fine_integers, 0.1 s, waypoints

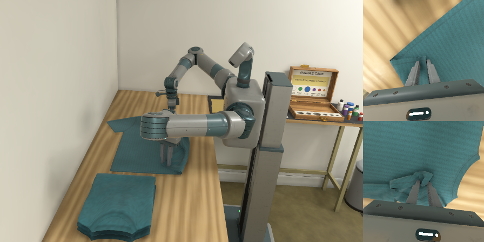R 409 -304 30, -9 -1 -100, 5 -100 0, 26. L 405 145 18, 0 0 -100, 91 -41 0, 24. Base. Camera 294 1627 977, 3 -90 -44, -100 -6 6
40877,-30391,2979,31332,841,-1450,2555,40543,14499,1822,26364,17030,23,2370,0,0,0

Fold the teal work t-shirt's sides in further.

40876,-30395,2977,31307,838,-1640,2554,40554,14526,1760,26449,16963,63,1768,23,0,0
